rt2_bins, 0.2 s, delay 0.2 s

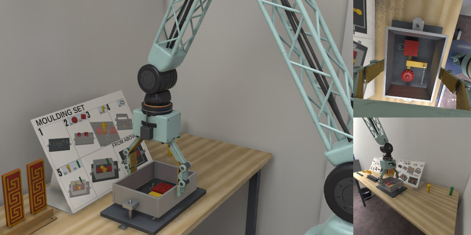R 485 -362 63, 1 0 -100, -81 58 0, 163. Base. Camera 515 907 702, -7 -95 -31, -100 6 2

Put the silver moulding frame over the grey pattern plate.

0 128 128 123 128 128 128 36 128 128 128
